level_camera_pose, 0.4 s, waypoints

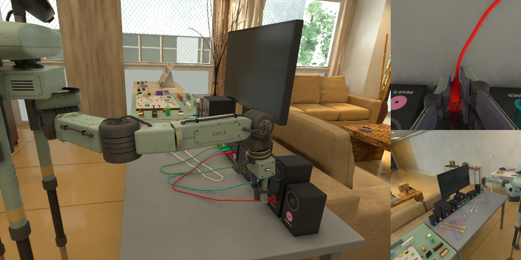R 225 426 646, 19 98 5, -26 0 97, 13. Base. Camera 487, 1 32 95, 100 -4 0
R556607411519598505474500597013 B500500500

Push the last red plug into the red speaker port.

R561607413519598505474500597000
